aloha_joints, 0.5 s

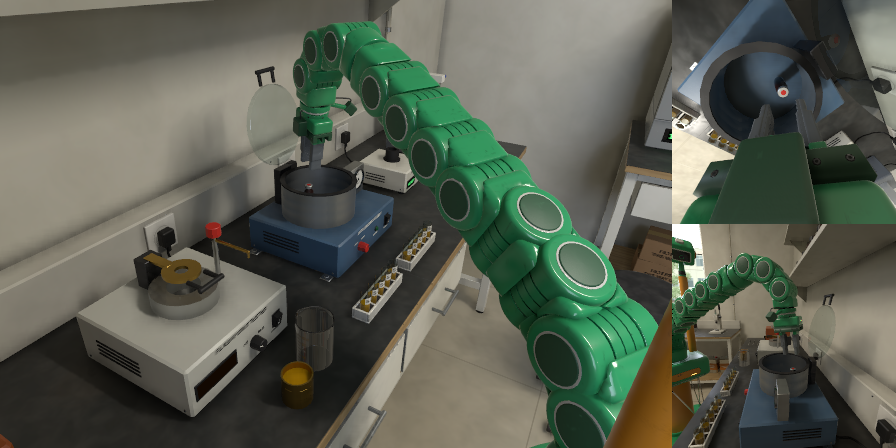R joints -10 21 -3 2 2 33 -90, 861 207 220, 16 4 -99, 95 27 16, 33. Camera -209 438 653, 84 -24 -49, -26 -97 2
[-0.177, 0.363, -0.045, 0.036, 0.038, 0.582, -1.574, 0.35]

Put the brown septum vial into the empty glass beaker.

[-0.173, 0.387, -0.048, 0.032, 0.038, 0.579, -1.566, 0.35]
